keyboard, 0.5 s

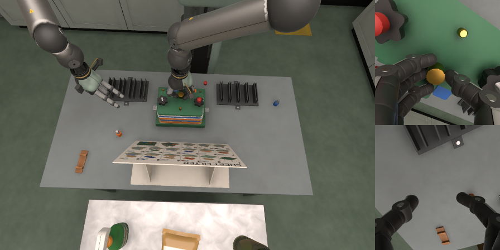R -349 752 429, 0 100 -1, 94 0 -35, 51, tips 0 -35 145, 23 102 129, 0 33 147, -23 102 130. L -11 755 438, 0 100 0, -92 0 -40, 21, tips 0 18 145, 23 -10 144, 0 -21 147, -23 -11 145. Base. Camera 906, 2 93 37, 100 -3 0

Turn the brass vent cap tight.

R> x1 L> w2 e60 x15
